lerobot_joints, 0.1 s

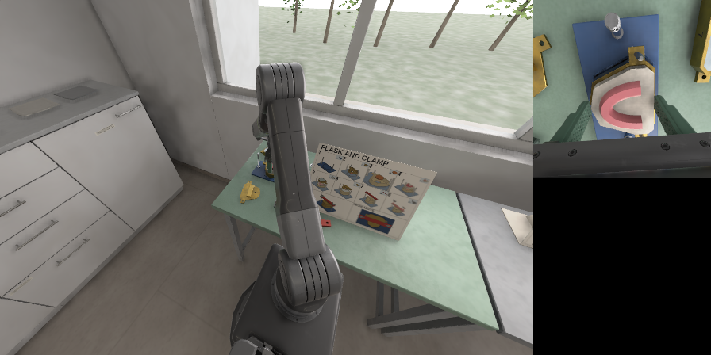R joints -37 53 75 0 52 128, 551 293 918, 0 0 -100, 100 -2 0, 83. Torso joints 522. Base. Camera -95 36 1564, 62 29 -73, 42 -91 0
{"j1.pos": -37.4, "j2.pos": 52.8, "j3.pos": 75.0, "j4.pos": -0.1, "j5.pos": 52.3, "j6.pos": 128.4, "grip.pos": 75, "t1.pos": 522.0, "forward.pos": 0.0, "left.pos": 0.0, "turn_left.pos": 0.0}

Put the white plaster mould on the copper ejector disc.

{"j1.pos": -37.4, "j2.pos": 53.2, "j3.pos": 75.2, "j4.pos": -0.1, "j5.pos": 51.7, "j6.pos": 128.4, "grip.pos": 66, "t1.pos": 522.1, "forward.pos": 0.2, "left.pos": -0.2, "turn_left.pos": 0.0}
